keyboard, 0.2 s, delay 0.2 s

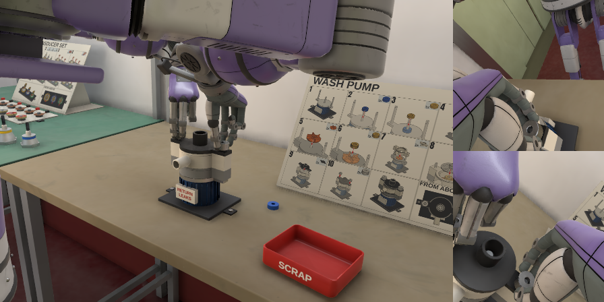R -2 258 787, 0 100 0, 47 0 88, 19, tips 16 29 124, 24 64 125, 6 64 125, -10 40 65. L -101 258 861, -1 100 1, -14 -1 99, 18, tips 15 -30 124, 24 -61 125, 7 -64 125, -10 -40 63. Base. Camera 416, 1 33 94, 100 -3 0

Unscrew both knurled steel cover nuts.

R> w1 q16 x16 ring 0 0 -1 L> r1 q16 x15 thumb 0 -1 0 ring 0 0 -2
